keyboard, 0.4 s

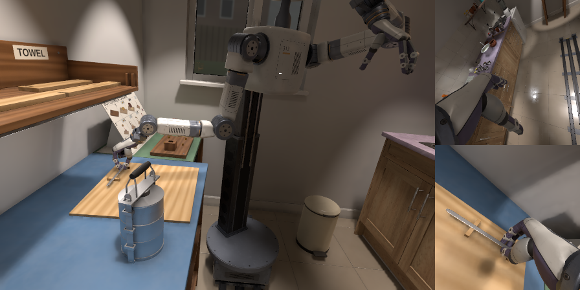R -375 464 931, -3 100 0, -100 -3 0, 4, tips 15 35 124, 24 54 126, 5 54 126, -9 40 60, -21 40 55. L 499 -22 746, 0 100 0, -57 0 83, 96, tips 15 12 123, 21 -106 124, 4 -106 125, -13 -107 122, -28 -104 102. Base. Camera 495, 3 34 94, 100 -8 0

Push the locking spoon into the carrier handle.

R> d10 r29 s5 x4 ring 0 0 -2 little 0 1 -1
